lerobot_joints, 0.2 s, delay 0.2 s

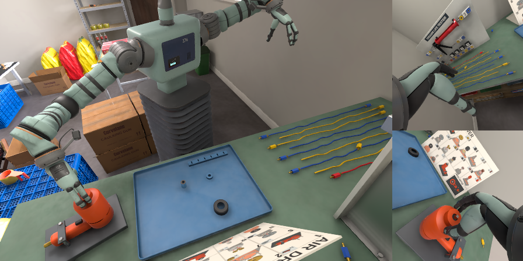R joints -9 65 36 93 98 -86 14, 379 -611 159, 0 1 -100, 100 -7 0, 47, tips 13 9 105, 20 69 106, 5 69 105. L joints 92 85 -54 124 115 -102 94, 455 233 362, 0 0 -100, -100 0 0, 81, tips 13 10 103, 18 -89 104, 3 -90 105. Torso joints 251. Base. Camera 846 -544 609, -61 47 -64, 67 73 -10
{"right_j1.pos": -9.4, "right_j2.pos": 65.3, "right_j3.pos": 36.0, "right_j4.pos": 92.8, "right_j5.pos": 98.4, "right_j6.pos": -85.9, "right_j7.pos": 14.4, "right_grip.pos": 59, "right_thumb_x.pos": 12.8, "right_thumb_y.pos": 9.1, "right_thumb_z.pos": 104.5, "right_index_x.pos": 20.3, "right_index_y.pos": 69.2, "right_index_z.pos": 105.7, "right_middle_x.pos": 5.4, "right_middle_y.pos": 69.2, "right_middle_z.pos": 105.1, "left_j1.pos": 92.5, "left_j2.pos": 84.9, "left_j3.pos": -54.5, "left_j4.pos": 123.5, "left_j5.pos": 114.7, "left_j6.pos": -102.3, "left_j7.pos": 94.3, "left_grip.pos": 100, "left_thumb_x.pos": 12.7, "left_thumb_y.pos": 10.3, "left_thumb_z.pos": 103.3, "left_index_x.pos": 17.8, "left_index_y.pos": -89.1, "left_index_z.pos": 104.3, "left_middle_x.pos": 3.4, "left_middle_y.pos": -89.5, "left_middle_z.pos": 105.2, "t1.pos": 251.1, "forward.pos": 0.0, "left.pos": 0.0, "turn_left.pos": 0.0}

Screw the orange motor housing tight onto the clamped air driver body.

{"right_j1.pos": 8.4, "right_j2.pos": 70.1, "right_j3.pos": 26.4, "right_j4.pos": 66.2, "right_j5.pos": 132.8, "right_j6.pos": -114.1, "right_j7.pos": -30.9, "right_grip.pos": 59, "right_thumb_x.pos": 12.0, "right_thumb_y.pos": 8.7, "right_thumb_z.pos": 104.5, "right_index_x.pos": 20.3, "right_index_y.pos": 69.4, "right_index_z.pos": 105.7, "right_middle_x.pos": 5.4, "right_middle_y.pos": 69.5, "right_middle_z.pos": 105.7, "left_j1.pos": 92.6, "left_j2.pos": 84.9, "left_j3.pos": -54.5, "left_j4.pos": 123.4, "left_j5.pos": 114.8, "left_j6.pos": -102.4, "left_j7.pos": 94.3, "left_grip.pos": 100, "left_thumb_x.pos": 12.7, "left_thumb_y.pos": 10.3, "left_thumb_z.pos": 103.3, "left_index_x.pos": 17.8, "left_index_y.pos": -89.1, "left_index_z.pos": 104.3, "left_middle_x.pos": 3.4, "left_middle_y.pos": -89.5, "left_middle_z.pos": 105.2, "t1.pos": 250.4, "forward.pos": 0.1, "left.pos": 0.0, "turn_left.pos": 0.0}
